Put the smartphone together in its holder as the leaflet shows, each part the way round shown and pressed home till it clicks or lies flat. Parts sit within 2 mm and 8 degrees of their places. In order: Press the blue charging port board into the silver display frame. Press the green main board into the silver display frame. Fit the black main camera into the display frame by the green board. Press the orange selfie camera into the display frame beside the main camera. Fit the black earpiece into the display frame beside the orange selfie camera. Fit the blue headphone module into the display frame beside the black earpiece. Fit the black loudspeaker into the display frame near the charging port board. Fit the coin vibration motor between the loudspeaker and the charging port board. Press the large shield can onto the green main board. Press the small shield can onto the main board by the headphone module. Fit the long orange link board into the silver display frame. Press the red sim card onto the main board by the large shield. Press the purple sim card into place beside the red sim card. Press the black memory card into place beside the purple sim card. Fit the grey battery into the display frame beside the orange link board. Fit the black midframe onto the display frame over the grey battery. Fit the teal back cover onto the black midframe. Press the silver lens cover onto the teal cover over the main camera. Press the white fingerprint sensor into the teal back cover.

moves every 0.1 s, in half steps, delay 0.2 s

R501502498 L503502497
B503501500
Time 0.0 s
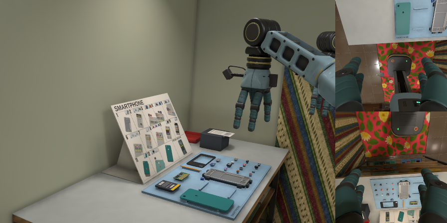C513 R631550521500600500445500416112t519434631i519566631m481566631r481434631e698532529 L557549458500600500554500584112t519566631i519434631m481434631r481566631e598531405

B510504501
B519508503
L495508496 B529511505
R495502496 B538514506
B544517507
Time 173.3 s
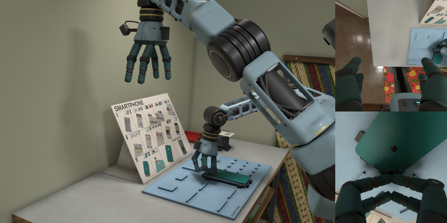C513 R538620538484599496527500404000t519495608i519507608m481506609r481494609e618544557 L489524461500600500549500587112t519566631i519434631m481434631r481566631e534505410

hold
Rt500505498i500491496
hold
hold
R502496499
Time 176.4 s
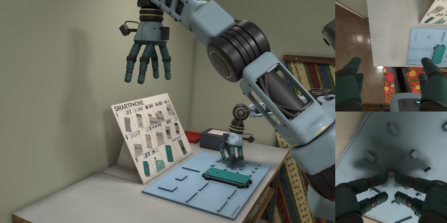C513 R570623578484599495527500404010t519487609i519513609m481513609r481487609e650551558 L489524462500600500549500587112t519566631i519434631m481434631r481566631e534506410

hold
Rt500505500i500495500m500495500r500505500
hold
Rt500505500i500495500m500495500r500505500
Rt500505500i500495500m500495500r500505500
R501502496t500500499i500500499m500495500r500505500
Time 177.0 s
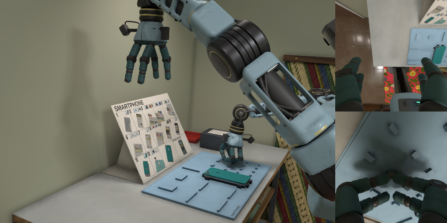C513 R570623578484599495527500404003t519491610i519510610m481509609r481491609e650551558 L489524462500600500549500587112t519566631i519434631m481434631r481566631e534506410

Rt500502497i500497497m500498498r500501498
Rt500503497i500495496r500501498
Rm500498497r500502497
hold
Rr500502499
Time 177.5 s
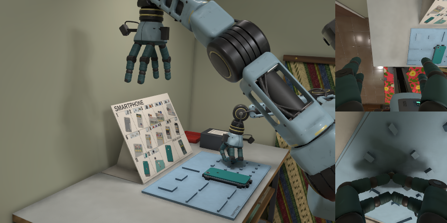C513 R570623578484599495527500404003t519491609i519510610m481507608r481493608e650551558 L489524462500600500549500587112t519566631i519434631m481434631r481566631e534506410

hold
R501500498
R501498498
R501494498
R499488496
R491480481
R480474461
R459476424
R440482391e457478506
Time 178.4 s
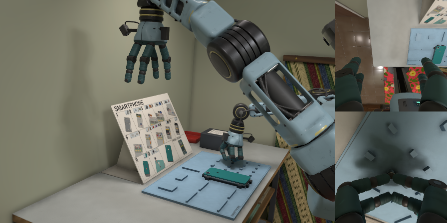C513 R570621577484599495527500404003t519491609i519510610m481507608r481494608e650551558 L489524462500600500549500587112t519566631i519434631m481434631r481566631e534506410

R428492367e438472507
R424496360
R429500369
R441500387
R457500417
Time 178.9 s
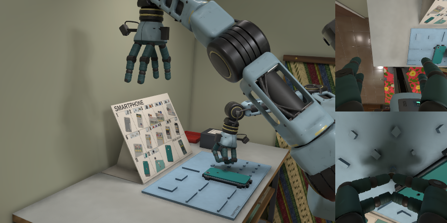C513 R556618554485599496527500404003t519491609i519510610m481507608r481494608e638546560 L489524462500600500549500587112t519566631i519434631m481434631r481566631e534506411

R473500442
R486500469
hold
hold
hold
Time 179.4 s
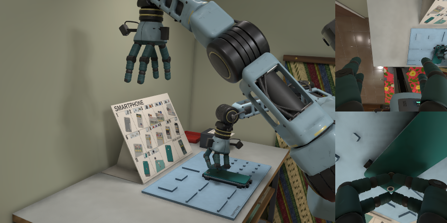C513 R549618540485599496527500404003t519491609i519510610m481507608r481494608e630545559 L489524462500600500549500587112t519566631i519434631m481434631r481566631e534506411

hold
R499506498
R499510498
R498514499
R500512500t500502499i500496497m500499499r500501499
Rt500501500i500499499r500501500
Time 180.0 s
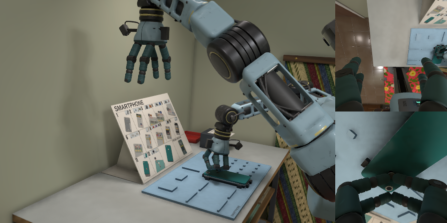C513 R548619540484599495527500404003t519491609i519510610m481507608r481494608e629545559 L489524462500600500549500587112t519566631i519434631m481434631r481566631e534506411

Rt500499500i500501500m500501500r500499500
Rt500497500i500504500m500503500r500497500
Rt500495500i500505500m500505500r500495500
Ri500503500m500505500r500495500
Rr500496501
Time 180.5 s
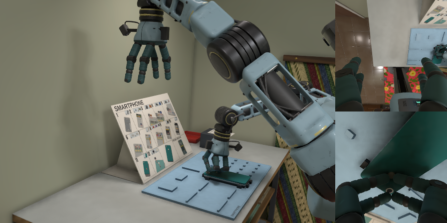C513 R548620540484599495527500404009t519488610i519513610m481509608r481491608e629546559 L489524462500600500549500587112t519566631i519434631m481434631r481566631e534506411

Rm500502501
Rt500500499i500500499
Rr500499500
Rm500501500r500499500
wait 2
R497498495
R493496494t500505500i500495500m500495500r500505500
hold
Rt500505500i500495500m500495500r500505500
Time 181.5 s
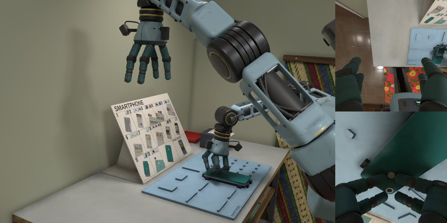C513 R548619540484599495527500404010t519487609i519513609m481513609r481487609e628545559 L489524462500600500549500587112t519566631i519434631m481434631r481566631e534506411

Rt500505500i500495500m500495500r500505500
Rt500505500i500495500m500495500r500505500
R501502498t500501500i500499500m500499500r500501500
R501506498t500502499i500496498m500496498r500504498
R501514498i500497498m500497498r500503498
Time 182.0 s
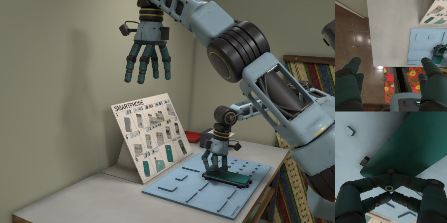C513 R547619540484599495527500404000t519494609i519507610m481507610r481493610e628545559 L489524462500600500549500587112t519566631i519434631m481434631r481566631e534506411

R501520496
R503524497t500503499i500496498m500496497r500504497
R502528499t500504497i500493495m500492494r500508494
Rt500506496i500491494m500490492r500510492
Rt500505498m500491493r500509493
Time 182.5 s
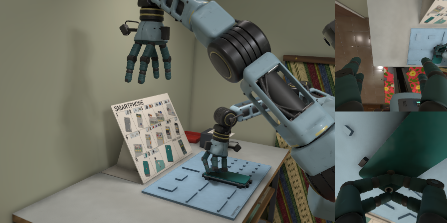C513 R547620540484599496527500404000t519495607i519506607m481506609r481494609e627546559 L489524461500600500549500587112t519566631i519434631m481434631r481566631e534506411

Ri500492497
R502520501
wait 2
R502498501
R504478501t500504500
R506468500t500496504i500500503m500499500r500501500
